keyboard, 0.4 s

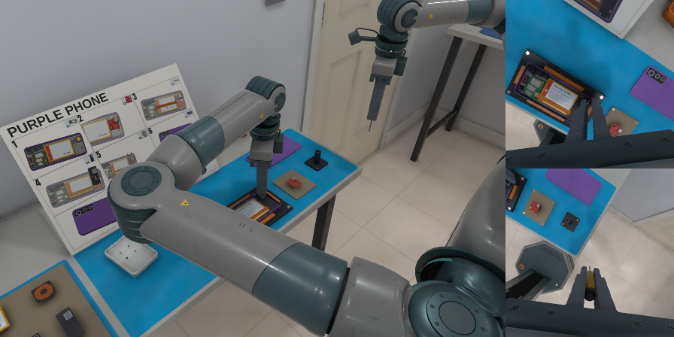R 320 546 849, 0 100 0, 40 0 92, 14. L 26 661 687, 0 100 0, 12 0 99, 10. Base. Camera 1545, 0 66 75, 100 0 0

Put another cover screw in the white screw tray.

R> x14 L> f4
